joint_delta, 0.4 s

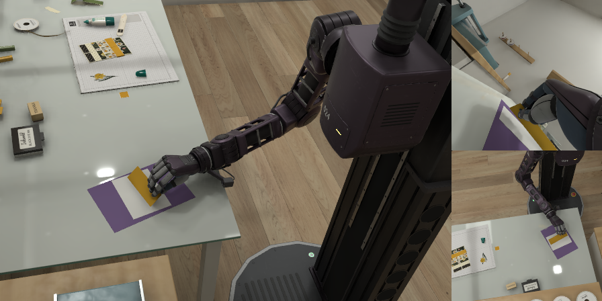R joints -9 23 -21 109 136 6 -123, 470 -86 781, 75 24 -61, 55 29 79, 0, tips 13 34 105, 17 45 106, 4 44 105, -11 41 103, -23 40 91. Torso joints 613. Camera 592 700 1664, -24 -69 -68, -96 25 9

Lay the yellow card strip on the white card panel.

R500500500500500500500505t500495500i500504500m500505500r500505500l500504500
